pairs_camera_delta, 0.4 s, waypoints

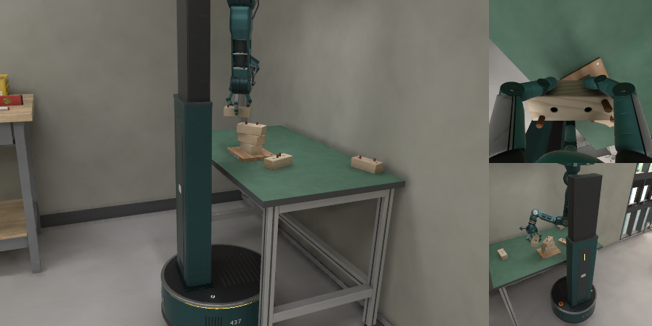R -31 -261 2185, -3 95 30, 79 21 -58, 60, tips 0 -33 150, 28 16 150, -43 25 153. Base. Camera 598, 3 -95 -30

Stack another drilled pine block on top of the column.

position x=+54 y=+3 z=-85 rotation rx=-1.3 ry=-2.3 rz=-0.7 grip=-15 thumb thumb_x=+0 thumb_y=+10 thumb_z=-4 index index_x=-22 index_y=-13 index_z=-10 middle middle_x=+38 middle_y=-22 middle_z=-14 | base forward=+0 left=+0 turn_left=+0.0
